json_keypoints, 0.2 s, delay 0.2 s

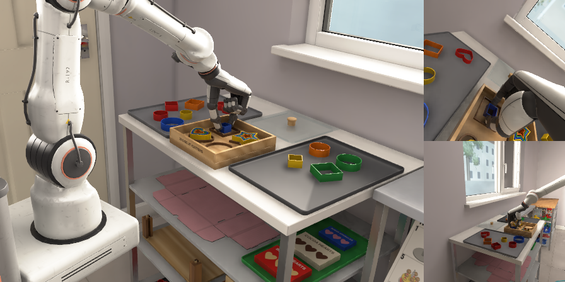R 615 -32 899, 2 1 -100, 97 -24 2, 13, tips 20 42 176, 22 90 178, 9 63 93, -14 59 83, -31 58 76. Base. Camera -435 -804 1391, 72 57 -39, 63 -78 3
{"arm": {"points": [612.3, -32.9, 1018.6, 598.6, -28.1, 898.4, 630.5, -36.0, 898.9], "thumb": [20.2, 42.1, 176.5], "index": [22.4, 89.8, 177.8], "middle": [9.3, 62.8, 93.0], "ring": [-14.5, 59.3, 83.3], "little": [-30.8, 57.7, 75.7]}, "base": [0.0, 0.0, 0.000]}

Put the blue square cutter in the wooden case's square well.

{"arm": {"points": [611.9, -33.1, 1017.2, 595.7, -27.6, 896.9, 632.5, -36.7, 897.5], "thumb": [20.0, 38.2, 176.7], "index": [21.8, 93.2, 178.0], "middle": [9.2, 62.9, 93.3], "ring": [-14.2, 59.4, 83.0], "little": [-30.4, 57.6, 74.6]}, "base": [-0.1, 0.1, 0.000]}
